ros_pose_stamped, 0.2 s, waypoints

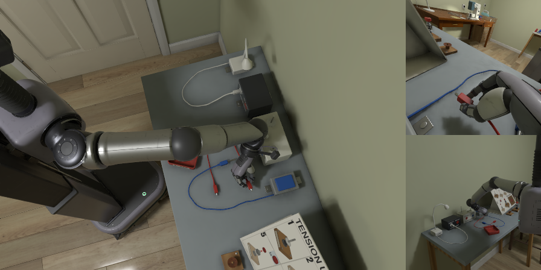R 375 -516 39, -11 -56 -82, -98 20 -1, 4, tips 13 27 104, 13 49 105, 6 36 57, -8 35 50. Base. Camera 166 -579 1154, 19 25 -95, 71 -70 -4
pose: {position: {x: 0.3754, y: -0.5162, z: 0.0393}, orientation: {x: 0.601, y: -0.741, z: 0.191, w: 0.230}}
gripper: {position: 0.0037}
thumb: {thumb_x: 0.0130, thumb_y: 0.0266, thumb_z: 0.1041}
index: {index_x: 0.0132, index_y: 0.0494, index_z: 0.1053}
middle: {middle_x: 0.0055, middle_y: 0.0365, middle_z: 0.0573}
ring: {ring_x: -0.0083, ring_y: 0.0348, ring_z: 0.0505}
base: {forward: 0.0000, left: 0.0000, turn_left: 0.000}

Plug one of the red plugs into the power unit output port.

pose: {position: {x: 0.3992, y: -0.4761, z: 0.0674}, orientation: {x: 0.685, y: -0.663, z: 0.234, w: 0.191}}
gripper: {position: 0.0010}
thumb: {thumb_x: 0.0132, thumb_y: 0.0300, thumb_z: 0.1033}
index: {index_x: 0.0144, index_y: 0.0452, index_z: 0.1043}
middle: {middle_x: 0.0055, middle_y: 0.0364, middle_z: 0.0579}
ring: {ring_x: -0.0083, ring_y: 0.0348, ring_z: 0.0504}
base: {forward: -0.0001, left: 0.0001, turn_left: 0.000}
